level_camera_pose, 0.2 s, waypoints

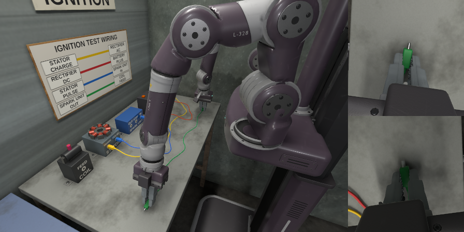R 180 518 928, 10 97 24, 92 0 -38, 12. L -73 515 334, -9 97 -24, -92 1 39, 12. Base. Camera 535, 1 53 85, 100 -1 0
R545630482510597524592500462012 L482629333491597476408501539012 B500500500

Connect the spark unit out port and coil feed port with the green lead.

R545629482510597524592500462000 L482629333491597476408501539000
